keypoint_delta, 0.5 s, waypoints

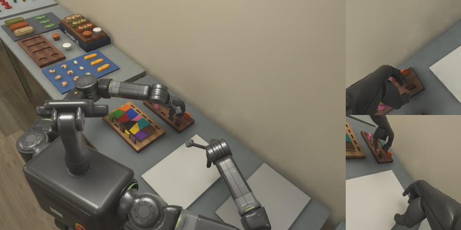R 206 874 590, -1 100 0, 30 0 95, 34, tips 15 13 124, 15 81 126, 6 43 74, -10 40 66, -22 39 60. L 68 895 834, -1 100 -1, -72 -1 -69, 27, tips 15 -26 124, 23 -68 125, 6 -68 125, -10 -40 66, -21 -40 59. Base. Camera 986, 4 73 69, 100 -6 0

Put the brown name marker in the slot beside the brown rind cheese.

R499499500499501496502501504t500500500i500500500m500500500r500500500l500500500 L513513509505501504498500498t500500500i500501500m500500500r500499499l500501501 B500500500
